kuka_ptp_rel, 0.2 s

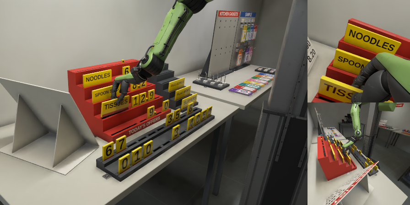R joints -50 57 74 -44 155, 86 -688 146, 21 -22 -95, -36 -92 13, 3, tips 15 37 125, 24 54 126, 7 56 125, -11 44 55. Torso joints 933. Base. Camera 927 -187 526, -86 -35 -36, -39 92 7

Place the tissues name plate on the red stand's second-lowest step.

PTP_REL {A1 0.74, A2 -0.68, A3 -1.10, A4 0.94, A5 -0.78}
GRIP(0.0)
